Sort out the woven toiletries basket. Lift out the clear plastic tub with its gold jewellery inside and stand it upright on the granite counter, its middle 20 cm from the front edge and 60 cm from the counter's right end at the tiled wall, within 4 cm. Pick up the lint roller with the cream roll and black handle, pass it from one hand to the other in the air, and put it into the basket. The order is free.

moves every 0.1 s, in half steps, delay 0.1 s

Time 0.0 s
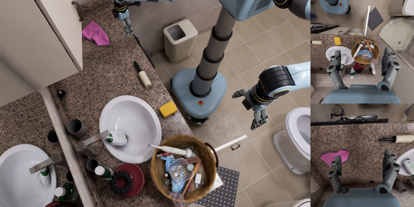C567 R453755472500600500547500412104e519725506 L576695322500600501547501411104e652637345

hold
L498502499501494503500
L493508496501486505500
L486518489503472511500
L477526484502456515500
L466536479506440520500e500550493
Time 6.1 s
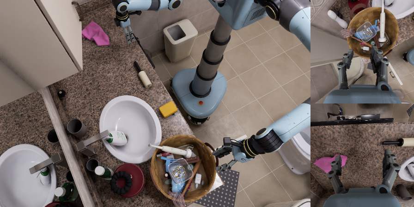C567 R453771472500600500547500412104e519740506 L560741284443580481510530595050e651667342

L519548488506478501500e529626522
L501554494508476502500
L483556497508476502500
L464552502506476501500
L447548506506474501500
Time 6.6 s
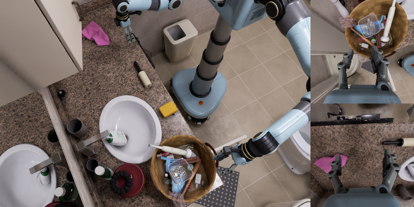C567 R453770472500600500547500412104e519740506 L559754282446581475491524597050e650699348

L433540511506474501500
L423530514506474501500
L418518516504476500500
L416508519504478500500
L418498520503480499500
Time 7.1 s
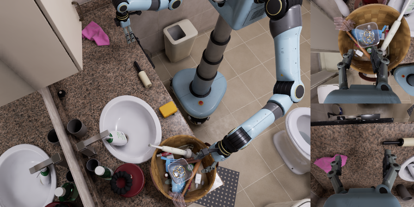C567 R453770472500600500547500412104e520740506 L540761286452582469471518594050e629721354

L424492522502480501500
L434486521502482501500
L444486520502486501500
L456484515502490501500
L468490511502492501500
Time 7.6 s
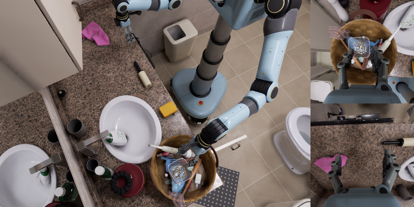C567 R453771472500600500547500412104e520740506 L524758291456583465458516589050e611727359

L481492507
hold
hold
hold
hold
L498508499500500500491
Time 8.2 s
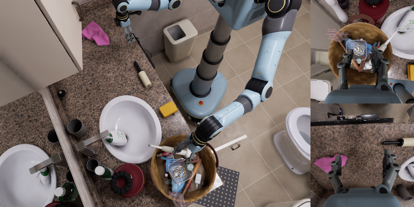C567 R453771472500600500547500412104e520740506 L522757292457583464456515589050e608728360

L498518499499498502500
L496534500501498503500
L494548499501498503500
L491562495502496504500
L490572494501496505500
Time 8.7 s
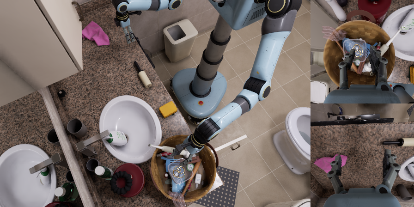C567 R453770472500600500547500412104e519740506 L520767291456582464454514588040e606730362

L491572495501496505500
L492568498501496503500
L494558499501498503500
L496552500
L498542499
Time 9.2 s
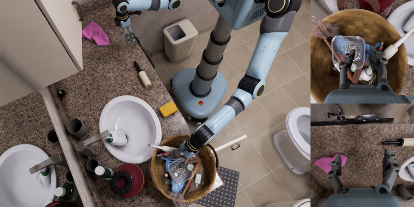C567 R453771472500600500547500412104e520740506 L518784290454581464452511587041e602732366

L499534497500498500500
L500522500
L500514500
hold
hold
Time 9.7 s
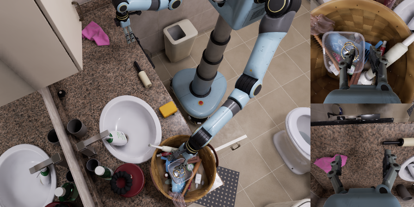C567 R453771472500600500547500412104e520740506 L518789290454581464451511587041e600732366

hold
L502500501500500500460
hold
hold
L500498500
hold
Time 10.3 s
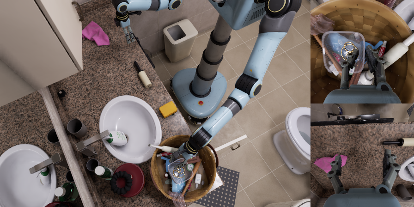C567 R453771472500600500547500412104e519740506 L518790290454581464451511587009e600732366

hold
hold
hold
hold
hold
R500498500496500507500 L500494500
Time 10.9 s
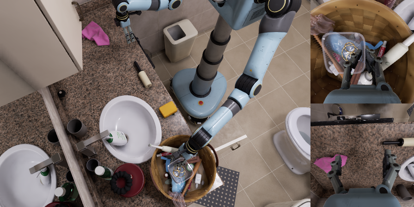C567 R453771472500600500547500412104e519740506 L518789290454581464451511587003e600732366

R498498499492500514500 L500486500
L502472501
R499498502497500505500 L502460501500502500500
L500446500500506500500
R500500500 L499432502500508500500
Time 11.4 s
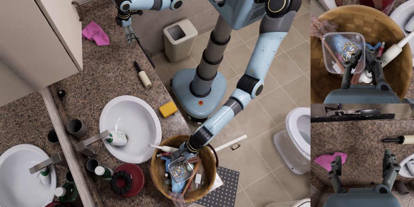C567 R452770472493600496547500412104e522742508 L518782290454581465452511587003e602732365

R500500496500504500500 L501418503500512500500
R503498490498508499500 L501410503501514498500
R504496481496516495500 L499408502501516498500
R503496472494522494500 L496410507501518498500
R504494463494530491500 L490424520501522498500
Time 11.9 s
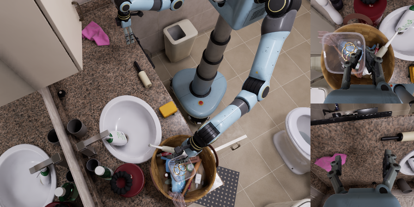C567 R453770468495600495538497407104e522741505 L518760291451582470463512592003e605727359

R506492459495534490500 L485438536501526498500
R507492457493536489500 L480460556503530499500
R506492455494536487500 L474476573503534499500
R506492455495536485500 L468492588501538498500
R506492455496536484500 L464496595501540498500
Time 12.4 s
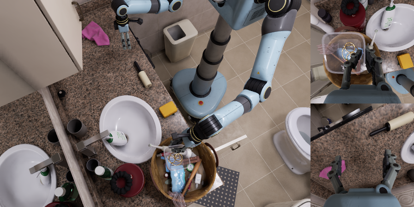C567 R454768457503599490506490401104e518737498 L513751305446583484489512599003e605727359

R505494456496536484500 L463500597503540499500
R505492456499536483500 L464502598504542498500
R508490456500536481500 L466502599502542497500
R508492456500534481491 L466500599502540497500
R505492456499534486500 L464502598501540498500
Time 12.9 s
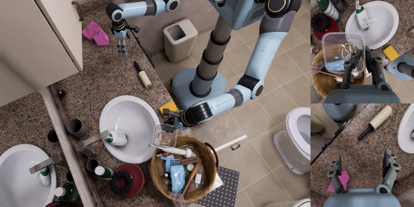C567 R455767445515598486473491404102e513730492 L505751330446584504524511597003e599732366

R505492456497536489483 L464504598503540499500
R506490455496538491500 L466510599504540498500
R506492455495536490488 L467516597502540497500
R505492454495536490500 L467526597501542498500
R504494455496536491488 L467532597501540498500
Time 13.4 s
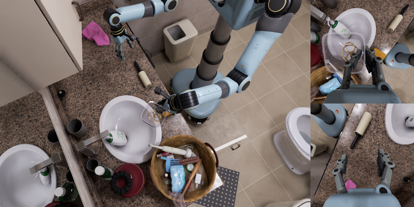C567 R456765434519596478443492418077e511725488 L497754354452585523556509583003e588736378

R504492455496538491500 L468536595501540498500
R505490454496538491487 L468536595501540498500
R506492455495536490500 L468538595502540497500
R506492455495536490487 L471538595502538497500
R504492455496536491500 L469538594501538498500
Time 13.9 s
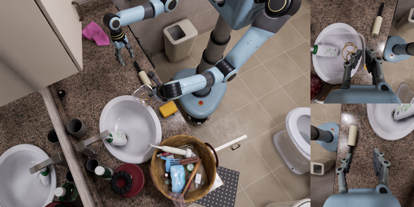C567 R456764422519593468419496441052e511722484 L489764378465585539581507559003e576738393

R505492454496536491488 L469538594501538498500
R505492454496536491500 L469536594501540498500
R504492458496536491500 L471536590501538498500
R502492462496534491500 L474532582501534498500
R504494467497528493500 L479528569500528500500
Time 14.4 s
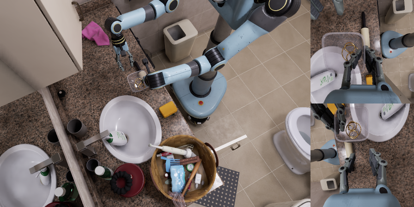C567 R457762411516590460405503469040e512719480 L482774401481585549596504529003e565734406

R503494476499520495500 L486518550500520500500
R502496485498512496500 L492512533500514500500
R502498492498506499500 L495504516
hold
hold
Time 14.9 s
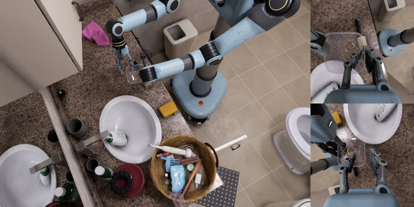C567 R457761407514590458402505479040e513719479 L480777409487585551598504518003e561732409

hold
hold
R500506500
R499514497
R501526494501500503500
R502534492
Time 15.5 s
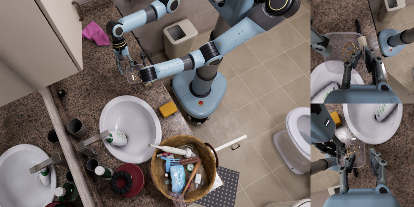C567 R457764406513590458402504479040e513718479 L480777409487585551598504518003e561732409

R503542490501500503500
R502542489500500504500
R501538491
R501530494
R502518497
